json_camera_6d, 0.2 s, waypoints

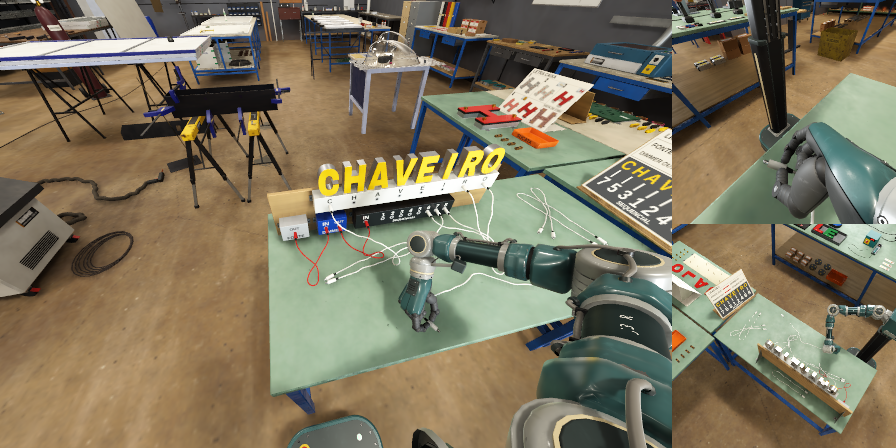R 252 272 606, 47 82 32, -76 56 -31, 1, tips 18 34 107, 20 56 108, 7 45 62, -10 43 56, -22 42 51. Base. Head -11 46. Camera 669, 0 -70 -72
{"arm": {"position": [0.252, 0.272, 0.606], "rotation": [0.440, 0.099, -0.892, -0.764, 0.563, -0.315], "gripper": 0.001, "thumb": [0.018, 0.034, 0.107], "index": [0.020, 0.056, 0.108], "middle": [0.007, 0.045, 0.062], "ring": [-0.010, 0.043, 0.056], "little": [-0.022, 0.042, 0.051]}, "base": [0.000, 0.000, 0.000], "head": [-0.200, 0.799]}

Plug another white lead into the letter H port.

{"arm": {"position": [0.252, 0.272, 0.606], "rotation": [0.440, 0.098, -0.892, -0.764, 0.563, -0.315], "gripper": 0.000, "thumb": [0.019, 0.043, 0.102], "index": [0.020, 0.048, 0.104], "middle": [0.007, 0.045, 0.062], "ring": [-0.011, 0.042, 0.056], "little": [-0.021, 0.042, 0.051]}, "base": [-0.001, 0.058, 0.001], "head": [-0.199, 0.799]}
